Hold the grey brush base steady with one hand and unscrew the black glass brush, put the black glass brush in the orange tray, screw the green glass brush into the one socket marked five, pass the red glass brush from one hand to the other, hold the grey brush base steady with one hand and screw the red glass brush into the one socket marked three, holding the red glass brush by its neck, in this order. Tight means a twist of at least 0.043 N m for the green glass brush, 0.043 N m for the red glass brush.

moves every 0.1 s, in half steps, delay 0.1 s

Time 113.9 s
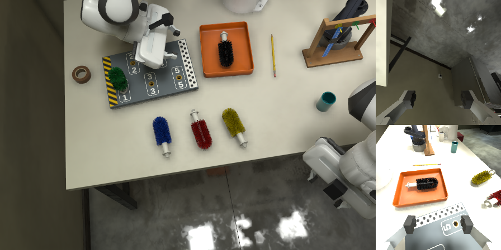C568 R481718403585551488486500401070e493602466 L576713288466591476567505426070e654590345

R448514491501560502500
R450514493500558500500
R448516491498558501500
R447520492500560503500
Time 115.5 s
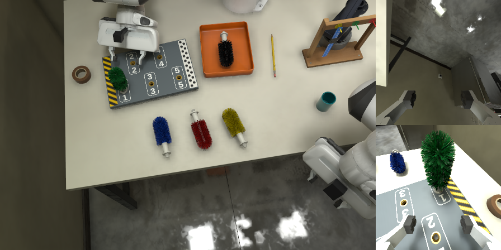C568 R439735399485554417402500518070e487606474 L576713288466591476567505426070e654590345

hold
R500500497
hold
hold
hold
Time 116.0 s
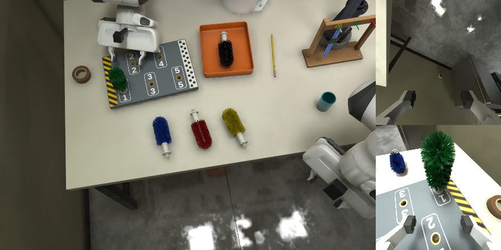C568 R439735399485554417402500518070e486606474 L576713288466591476567505426070e654590345

R496512483500500500474
R493524464
R493528451
R490526451
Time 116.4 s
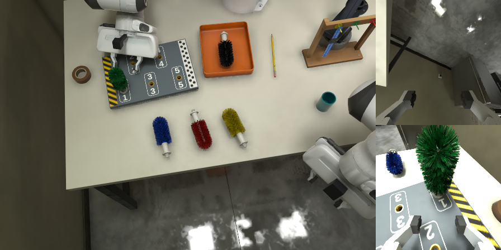C568 R438738394485554417402500518046e483609473 L576713288466591476567505426070e654590345

R493518454
R494510458
R494504461
R495504465
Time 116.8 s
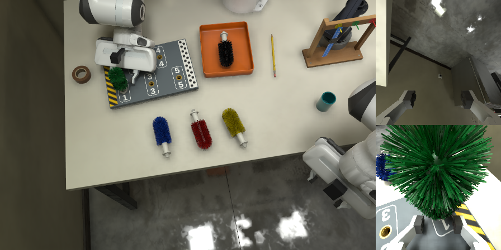C568 R436741384485554417402500518044e478615468 L576713288466591476567505426070e654590345

R496502480
hold
hold
R501500502500500500472
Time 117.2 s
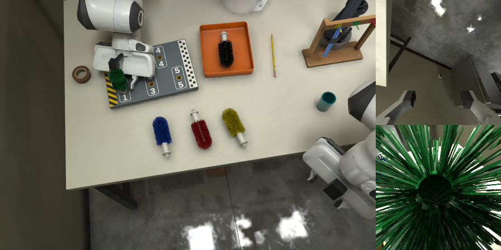C568 R435742380485554417402500518044e477617465 L576713288466591476567505426070e654590345

hold
R500500500
hold
hold
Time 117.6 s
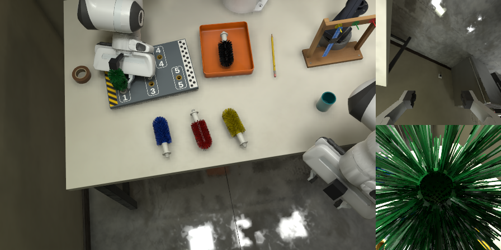C568 R435742380485554417402501518018e477617465 L576713288466591476567505426070e654590345

hold
R500498500501484502500
R500498500500464503500
R498500501498450501500e497504497
R497500503500442503496e498506486
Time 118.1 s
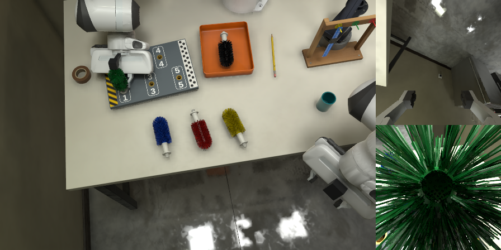C568 R435742380500553415400501500018e476618467 L576713288466591476567505426070e654590345

R497500500501438502500
R496500501501438502500
R497498500500438503500
R497498500498440504500
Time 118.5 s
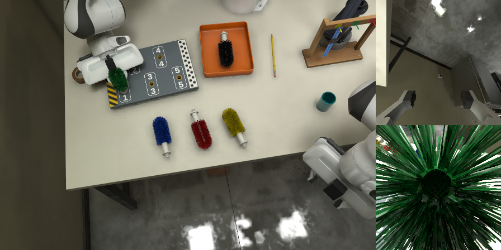C568 R435742380540554426412501453017e474621463 L576713288466591476567505426070e654590345

R496498498498438504500
R497498497498438501500
R497498497498438501500
R497498497498438501500
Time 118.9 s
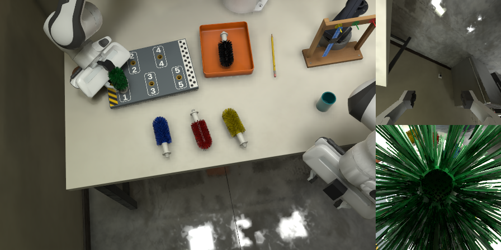C568 R435742380570554453444501417017e470630458 L576713288467591476567505426070e654590345

R498498494498438501500
R498498494498438501500
R498498494497438500500
R500498494497438500500
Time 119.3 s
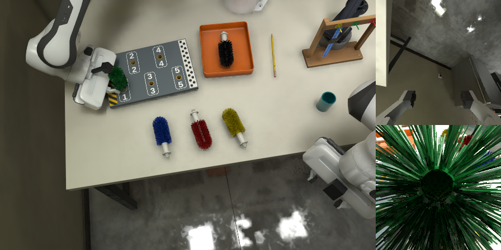C568 R434742380584554491488501401017e467644449 L576713288467591476567505426070e654590345

R502498493498436501500
R502498493500438500500
R502498493499450498500
R500498494499462498516
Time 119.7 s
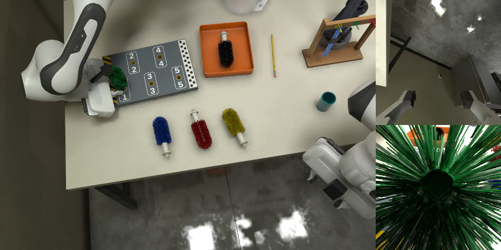C568 R434742380579554529534501406017e469660436 L576713288467591476567505426070e654590345

R503498495500478500500
L500500500
R500500497
hold
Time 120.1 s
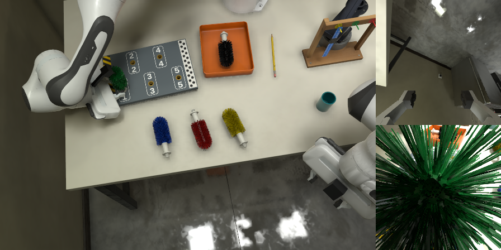C568 R435741380574554539546501411033e472666431 L576713288466591476567505426070e654590345

hold
R500498500
hold
hold
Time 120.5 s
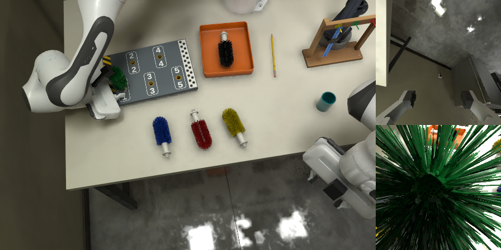C568 R435741379575554539546501411033e472667430 L576713288466591476567505426070e654590345

R496502498499516498500
R490502498499534498500
R487500503499552498500
R491498502497566500500 L500498500
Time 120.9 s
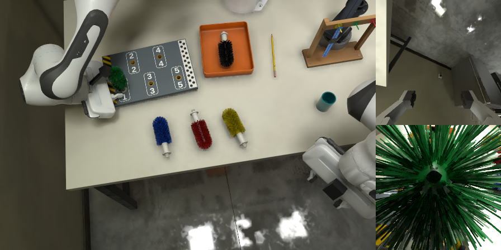C568 R433742379580553526531500405033e470665434 L576713288466591476567505426070e654590345

R491498508498574501500
R498498507498576501500 L500500500
R501498507498578501500e500404575
R499498508498578501500e509412570
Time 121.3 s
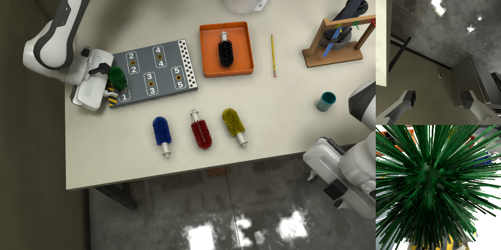C568 R433742380582553481477500403033e466647448 L576713288466591476567505426070e654590345

R501498507498576501500
R504498505500576500500
R504498507500576500500
R504498507501576502500
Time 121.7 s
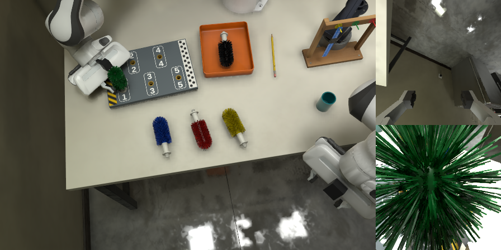C568 R433742381559553439428500431033e469630461 L576713288466591476567505426070e654590345

R505500506501576502500
R508500504500574500500
R507502502500566500500e509482524
R506500498502558499500e501494520
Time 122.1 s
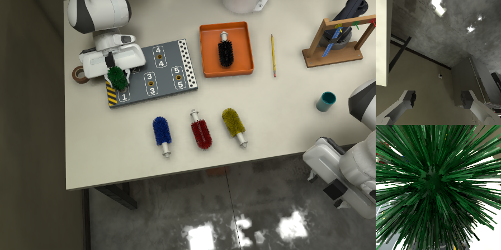C568 R434741382516553417402500481033e475620467 L576713288466591476567505426070e654590345

R506502495502550499500
R505500491502540499500
R501500492502526499482
R499500496
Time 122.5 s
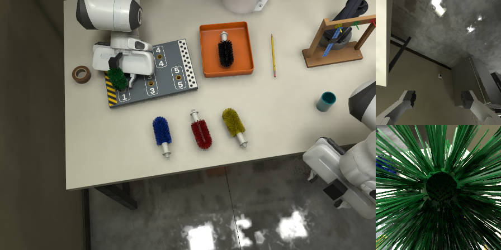C568 R435741381486554417401500516033e475618468 L576713288466591476567505426070e654590345

hold
hold
hold
R503500497499500498500
hold
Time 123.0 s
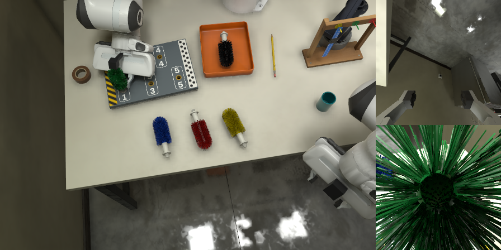C568 R435742381485554417402500518020e476618468 L576713288466591476567505426070e654590345

R503500497499500498506
hold
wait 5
R502500499499482498500
R502500499497464500500
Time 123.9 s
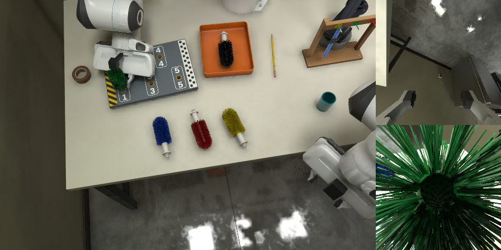C568 R435742381484554417402500519019e476618468 L576713288466591476567505426070e654590345

R500500500497450500500e497504497
R498500501498442501500e498504486
R497500500498440501500
R496500501500440503500
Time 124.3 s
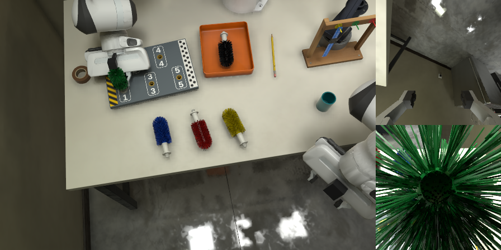C568 R435742380516553417402501481018e475619467 L576713288466591476567505426070e654590345

R496500501500440503506
R494500500500438503500
R496498498500438503500
R495498497498440501500
